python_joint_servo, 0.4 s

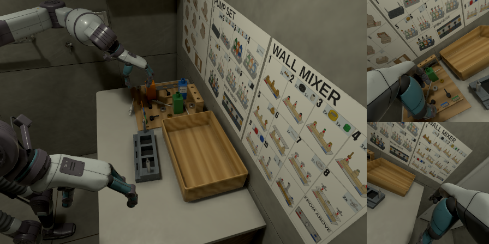R joints 62 61 -17 125 61 -99 38, 613 -354 1210, 1 0 -100, 100 0 1, 119, tips 21 -14 152, 30 130 154, 6 130 154. L joints 100 65 -82 120 54 -77 69, 675 285 1092, -1 -1 -100, -98 -18 1, 62, tips 21 -17 153, 33 -99 154, 9 -99 154. Torso joints 514. Camera 765 -637 1711, 10 72 -69, 99 -11 2
right.servo_j([1.075, 1.057, -0.292, 2.176, 1.058, -1.727, 0.669])
right.gripper.move(0.119)
right.move_thumb(0.021, -0.014, 0.152)
right.move_index(0.030, 0.130, 0.154)
right.move_middle(0.006, 0.130, 0.154)
left.servo_j([1.751, 1.134, -1.428, 2.101, 0.951, -1.351, 1.198])
left.gripper.move(0.062)
left.move_thumb(0.021, -0.017, 0.153)
left.move_index(0.033, -0.099, 0.154)
left.move_middle(0.009, -0.099, 0.154)
torso.move(0.514)

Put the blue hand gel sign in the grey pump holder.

right.move_middle(0.006, 0.130, 0.155)
left.servo_j([1.685, 1.131, -1.447, 2.096, 0.875, -1.310, 1.223])
left.gripper.move(0.048)
left.move_thumb(0.021, -0.024, 0.153)
left.move_index(0.033, -0.090, 0.155)
left.move_middle(0.009, -0.091, 0.154)
